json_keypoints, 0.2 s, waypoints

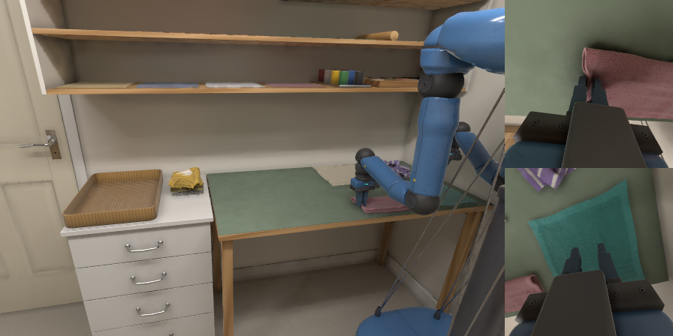R 444 -251 117, 27 0 -96, -17 -98 -5, 31. L 355 209 17, 0 -9 -100, -1 -100 9, 12. Base. Camera -653 939 620, 91 -20 -36, -21 -98 2
{"right": {"points": [411.1, -251.1, 232.4, 448.3, -226.1, 118.2, 439.7, -275.9, 115.7]}, "left": {"points": [355.4, 219.2, 136.6, 355.2, 192.6, 18.5, 355.5, 224.9, 15.7]}, "base": [0.0, 0.0, 0.000]}

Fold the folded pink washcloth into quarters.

{"right": {"points": [412.0, -251.6, 232.0, 449.0, -226.5, 117.8, 440.4, -276.3, 115.3]}, "left": {"points": [355.1, 214.4, 131.9, 354.5, 190.0, 13.6, 354.7, 217.7, 11.2]}, "base": [0.0, -0.2, -0.001]}
